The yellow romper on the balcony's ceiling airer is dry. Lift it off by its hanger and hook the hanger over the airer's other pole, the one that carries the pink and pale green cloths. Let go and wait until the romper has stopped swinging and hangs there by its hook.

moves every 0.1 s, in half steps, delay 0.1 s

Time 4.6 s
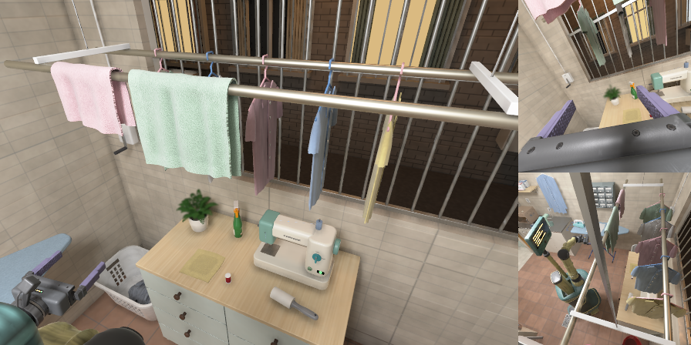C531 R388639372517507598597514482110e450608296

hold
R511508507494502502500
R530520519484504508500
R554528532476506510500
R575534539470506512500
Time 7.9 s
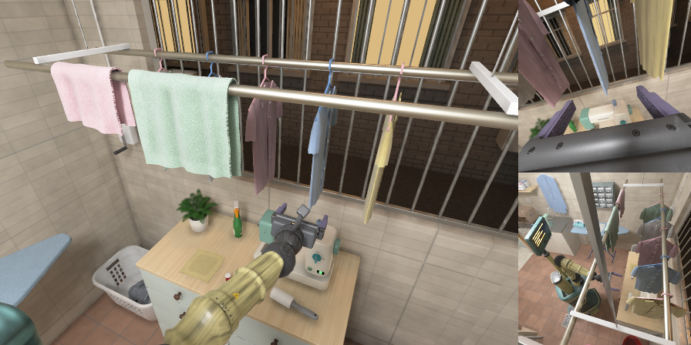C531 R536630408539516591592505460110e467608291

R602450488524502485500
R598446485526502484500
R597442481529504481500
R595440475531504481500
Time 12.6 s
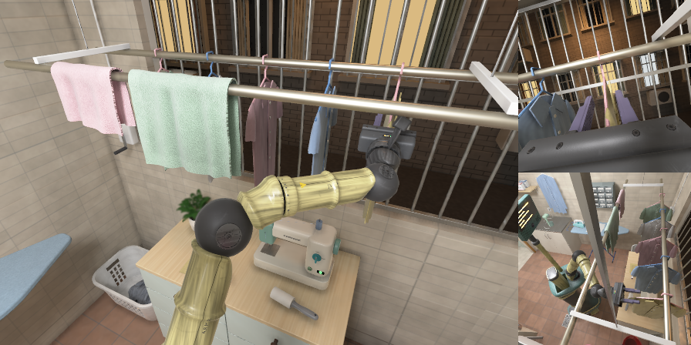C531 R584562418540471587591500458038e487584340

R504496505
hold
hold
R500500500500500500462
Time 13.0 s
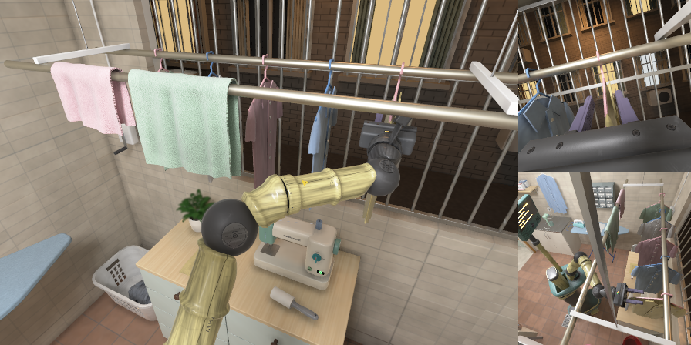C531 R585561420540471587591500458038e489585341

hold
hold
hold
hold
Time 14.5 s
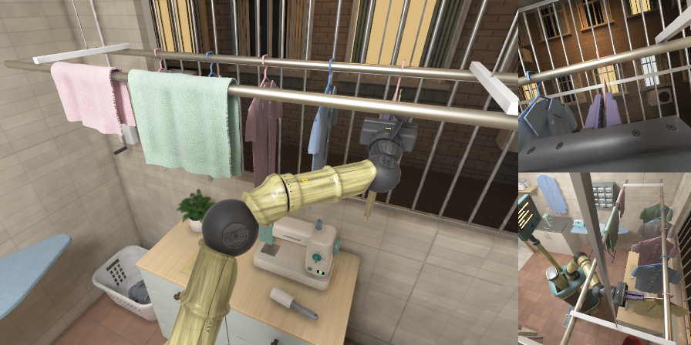C531 R585559420540472587591500458007e489585341

R506484513
R507486514504500499500
R508488516
R510492522
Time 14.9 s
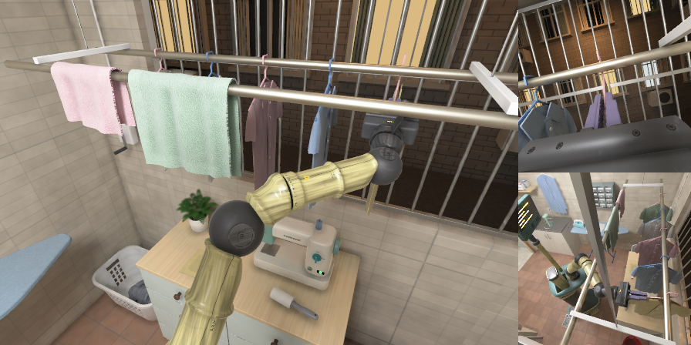C531 R586556423540471587591500458007e491587343

R513498525
R513508525
R509524520
R506540513
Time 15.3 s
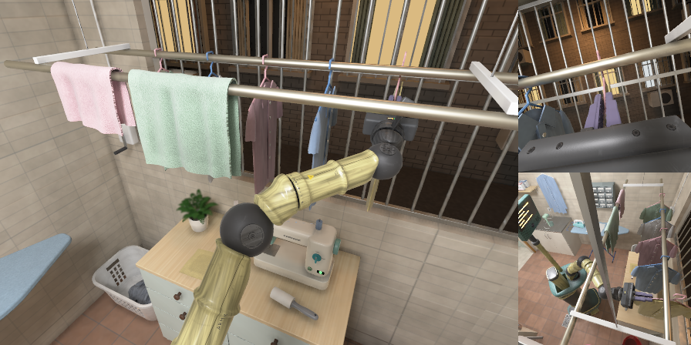C531 R589557429540470587591500458007e495591346

R501552502
R495558493
R486554473
R480544454
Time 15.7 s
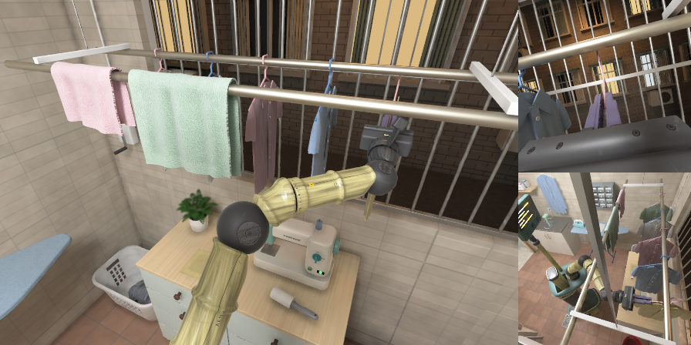C531 R589568429540470587591500458007e494591348

R471526430
R465512411
R464504398
R470498390
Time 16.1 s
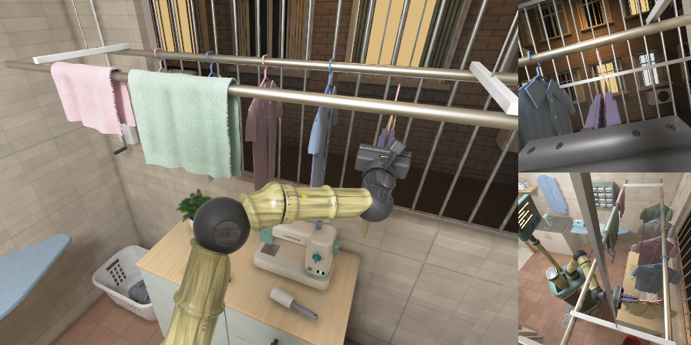C531 R582574413540470587591500458007e485584341

R476496388
R480496388
R482492388
R486484386
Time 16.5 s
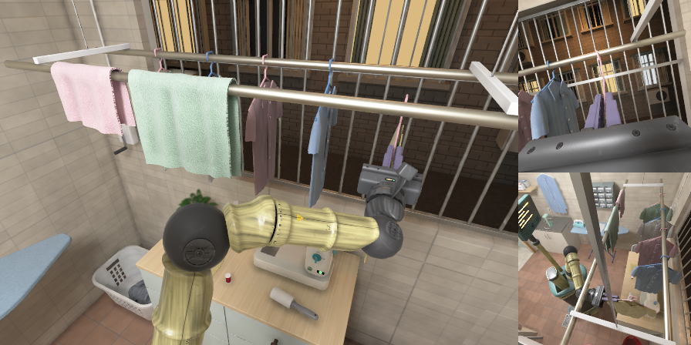C531 R577573389540470587591501458007e479575326

R488474388
R490464391
R488452398
R484442406
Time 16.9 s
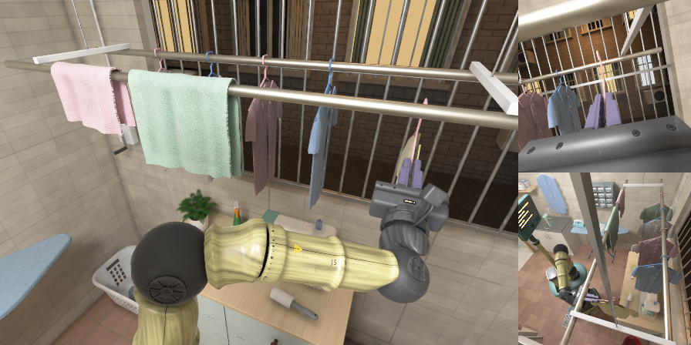C531 R575567365540471587591500458007e475570310

R484442425
R487450445
R494468470
R498484488
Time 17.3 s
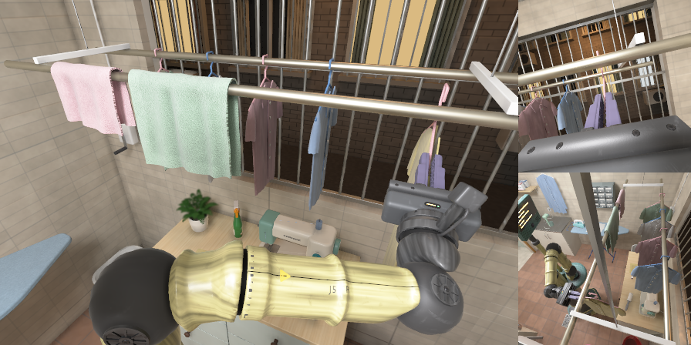C531 R572556350540471587591500458007e470568297

hold
hold
hold
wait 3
R493500486
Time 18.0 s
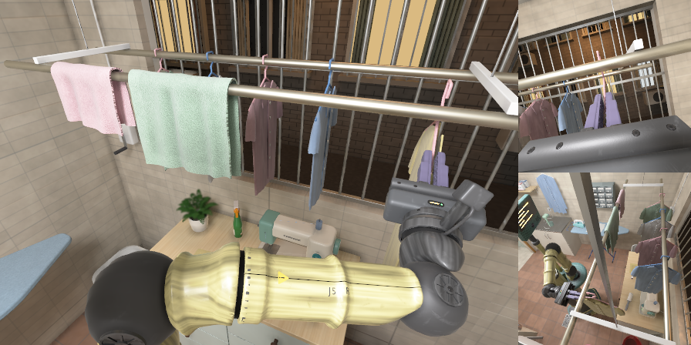C531 R572555350540470587591500458007e470568295

R488500472
R484498467
R486502471
R488508479
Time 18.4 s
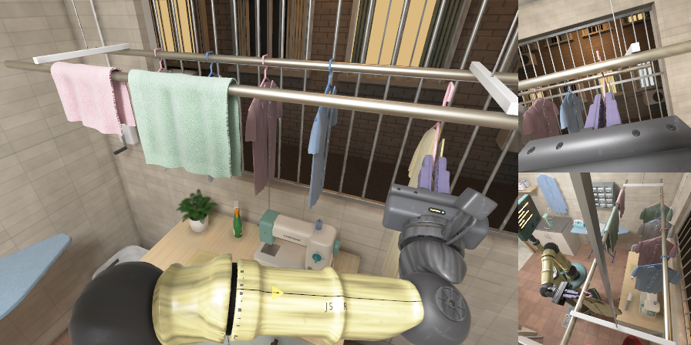C531 R570555345540470587591500458007e468568291

R492512484
R495514485
R495514487
R497514491
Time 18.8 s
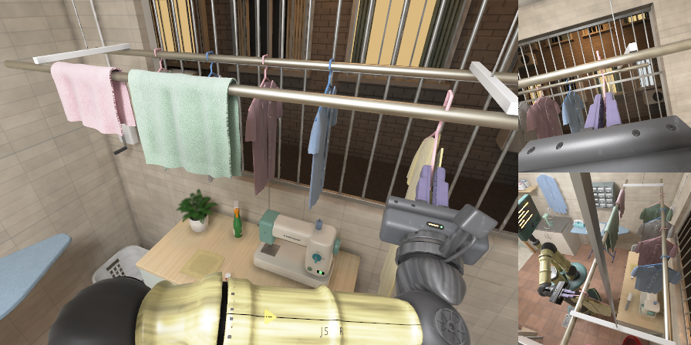C531 R568558341540470587591500458007e466568286

R498512494
R499510498
R500508500
R500504500
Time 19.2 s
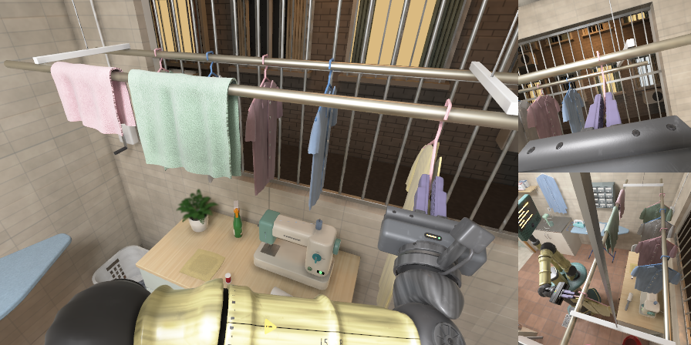C531 R567561340540470587591500458007e466568286

hold
R500502500498500501500
hold
hold
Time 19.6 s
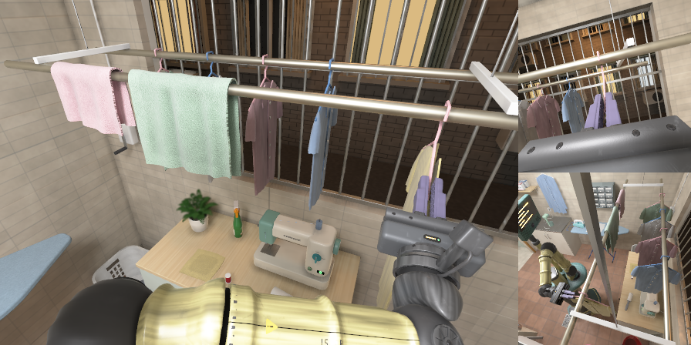C531 R567561340540470587591500458007e466568286

R500502500498500501532
hold
hold
hold
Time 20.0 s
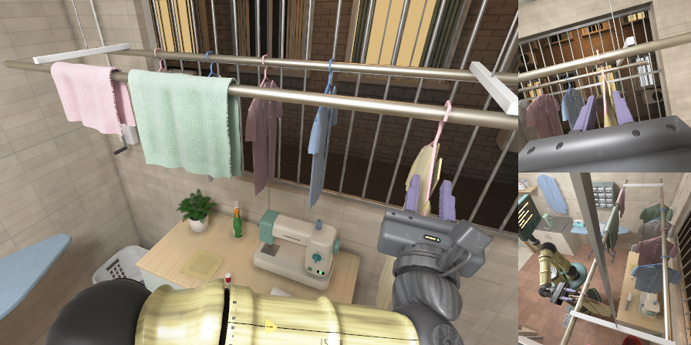C531 R567561340540471587591500458039e466568286

R499498498500500500540
R494496487500500500540
R486492473500500500540
R479486452500500500531
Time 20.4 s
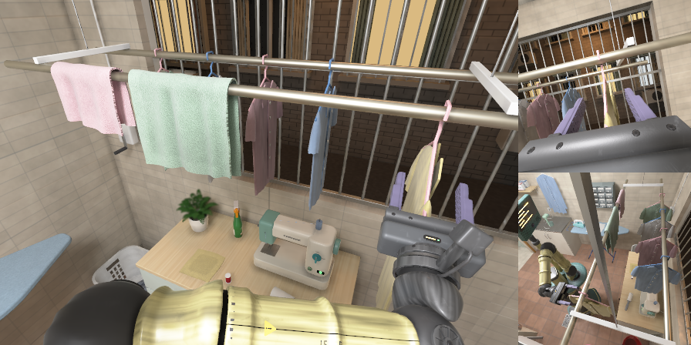C531 R567561339540471587591500458079e465568285

R472482438e469504466
R469480435e466504482
R470480438e470502493
R475480452e479500501
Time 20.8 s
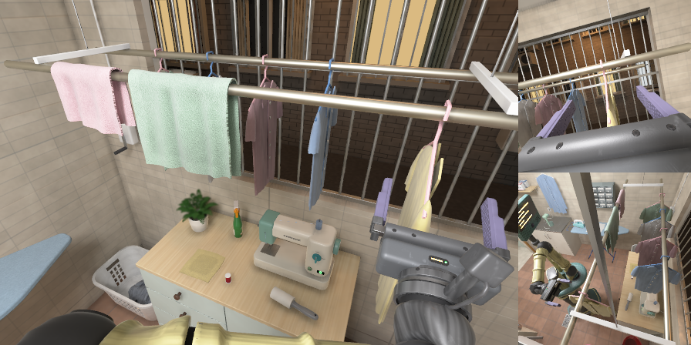C531 R561558327540471587591500458110e459569278

R482482462e487498506
R491490480e496500506
hold
hold
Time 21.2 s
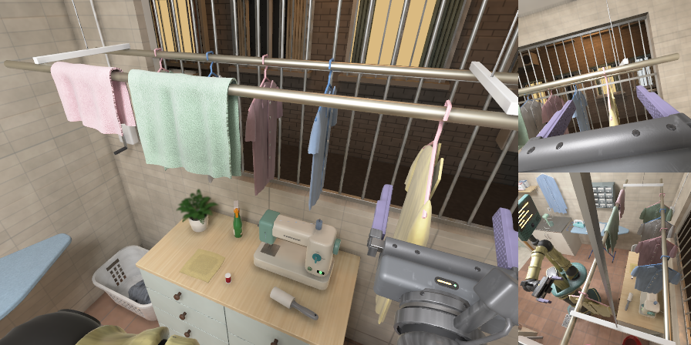C531 R557554319540471587591500458110e456569278

hold
hold
hold
hold
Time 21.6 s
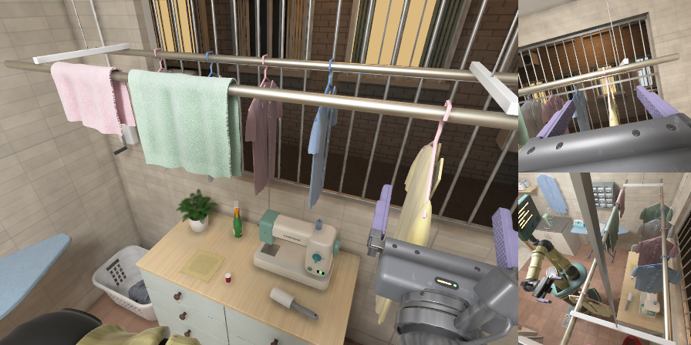C531 R557554319540471587591500458110e456569278

hold
hold
hold
hold
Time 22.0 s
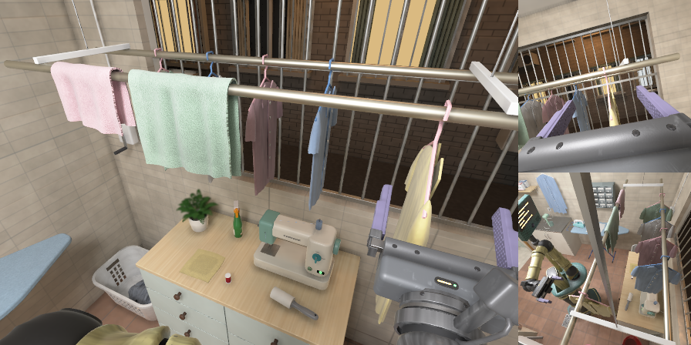C531 R557554319540471587591500458110e456569278

hold
hold
hold
hold
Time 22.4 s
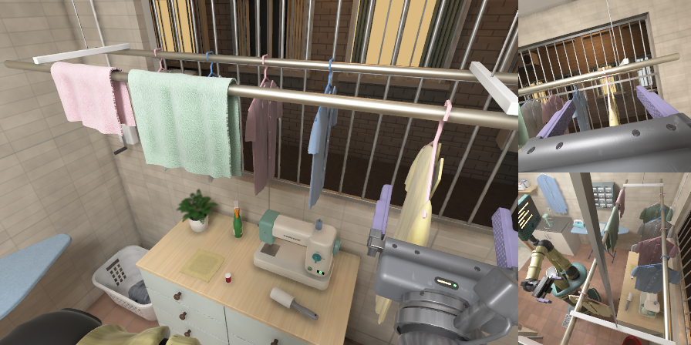C531 R557554319540471587591500458110e456569278

hold
hold
hold
hold
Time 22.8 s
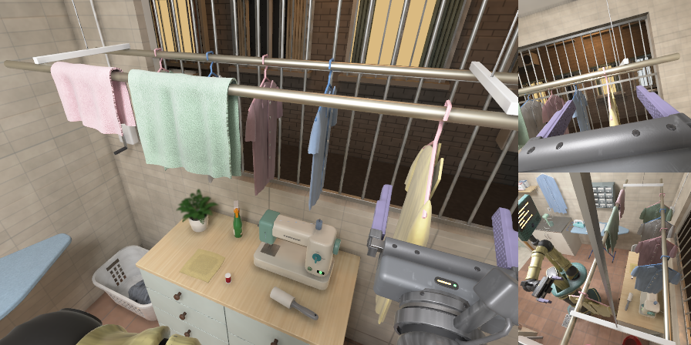C531 R557554319540471587591500458110e456569278

hold
hold
hold
hold
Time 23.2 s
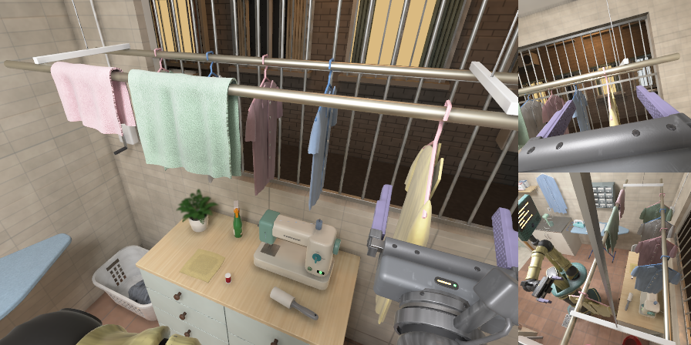C531 R557554319540471587591500458110e456569278

hold
hold
hold
hold
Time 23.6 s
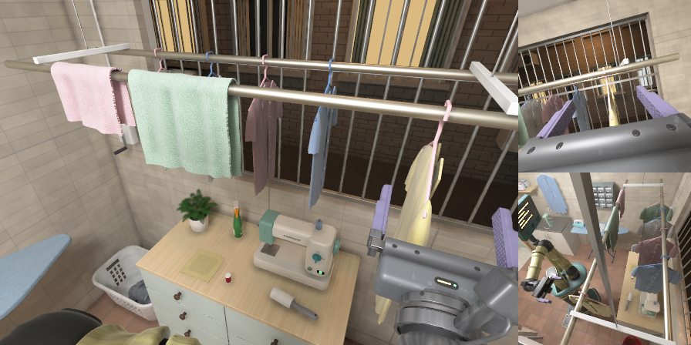C531 R557554319540471587591500458110e456569278

hold
hold
hold
hold
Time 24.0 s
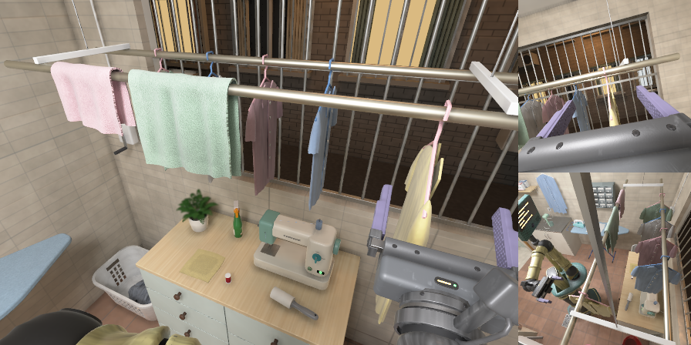C531 R557554319540471587591500458110e456569278

done
